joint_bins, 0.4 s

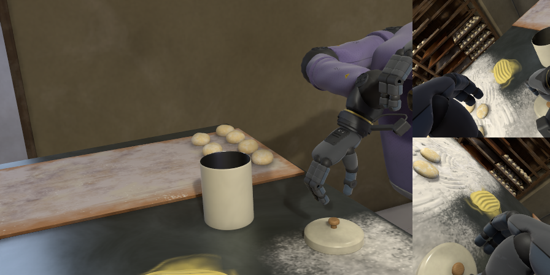R joints 102 -10 -89 71 52 -86 83, 579 129 99, 0 0 -100, 100 0 0, 41, tips 17 12 106, 26 69 106, 7 69 106. L joints 118 55 -68 117 80 -99 59, 514 247 294, 0 0 -100, -100 0 0, 83, tips 17 11 104, 26 -92 107, 7 -92 107. Torso joints 207. Camera 1060 806 482, -32 -90 -31, -93 35 -7

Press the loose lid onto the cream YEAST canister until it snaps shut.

127 127 127 127 127 129 128 127 128 128 128 128 128 128 128 128 128 128 128 128 128 128 128 128 255 128 128 128 128 128 128 128 128 128 128
